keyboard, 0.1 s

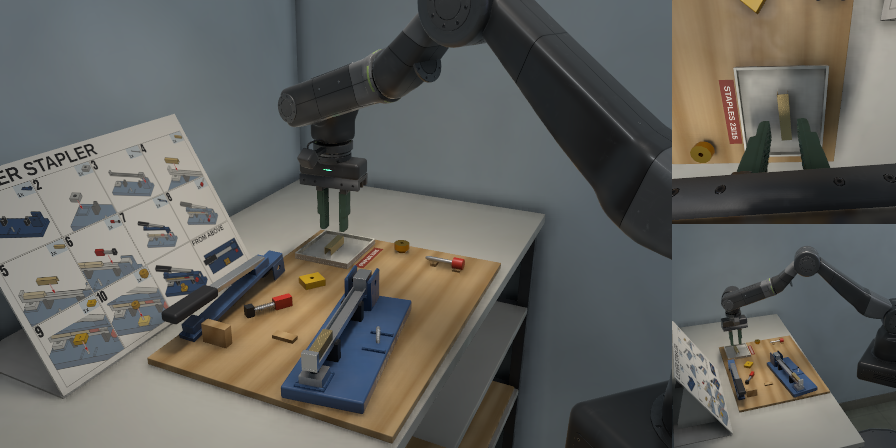R -10 440 1088, 0 100 0, -92 0 39, 26. Base. Camera 1349, -1 38 93, 100 1 0

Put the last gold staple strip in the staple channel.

> f10
